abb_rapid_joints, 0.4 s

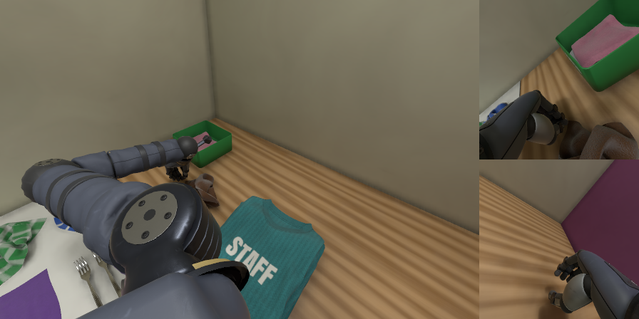R joints 27 87 -59 141 7 -61 89, 420 -321 87, 26 -4 -97, 96 -13 26, 28, tips 15 25 124, 21 69 126, 4 69 125, -13 69 122, -28 71 109. L joints 104 130 -117 110 41 -83 102, 141 686 48, 2 -4 -100, 38 -93 5, 0, tips 13 -46 121, 23 -48 125, 3 -49 125, -12 -51 122, -28 -53 109. Torso joints 674. Base. Head 63 39. Camera 89 76 597, 35 69 -63, 89 -45 0
T_ROB_R: MoveAbsJ [26.8,86.6,-58.6,141.1,6.9,-60.8,88.7], vmax, fine, tool0;
T_ROB_R: g_MoveTo 28.5;
T_ROB_R: Set_thumb [15.1,25.1,124.2];
T_ROB_R: Set_index [20.7,68.6,125.8];
T_ROB_R: Set_middle [3.8,68.5,125.3];
T_ROB_R: Set_ring [-12.6,68.8,121.9];
T_ROB_R: Set_little [-27.7,70.8,109.3];
T_ROB_L: MoveAbsJ [103.6,130.4,-117.1,110.3,41.4,-82.7,101.7], vmax, fine, tool0;
T_ROB_L: g_MoveTo 0.0;
T_ROB_L: Set_thumb [13.2,-46.1,120.9];
T_ROB_L: Set_index [23.0,-48.0,124.9];
T_ROB_L: Set_middle [3.3,-49.1,124.7];
T_ROB_L: Set_ring [-12.4,-50.6,121.6];
T_ROB_L: Set_little [-27.9,-53.2,108.7];
Set_torso [673.8];
Set_base [0.0,0.0,0.0];
Set_head [63.0,39.0];

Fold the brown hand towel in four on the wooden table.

T_ROB_R: g_MoveTo 28.3;
T_ROB_R: Set_thumb [15.2,24.8,124.3];
T_ROB_R: Set_middle [3.7,68.4,125.3];
T_ROB_R: Set_ring [-12.7,68.4,122.0];
T_ROB_R: Set_little [-27.7,71.1,109.4];
T_ROB_L: MoveAbsJ [103.9,129.3,-117.9,110.9,40.6,-84.8,104.5], vmax, fine, tool0;
T_ROB_L: g_MoveTo 20.5;
T_ROB_L: Set_thumb [12.3,-25.2,123.1];
T_ROB_L: Set_index [24.6,-64.1,126.7];
T_ROB_L: Set_middle [2.3,-65.3,126.1];
T_ROB_L: Set_ring [-12.4,-67.3,122.6];
T_ROB_L: Set_little [-27.9,-67.0,108.9];
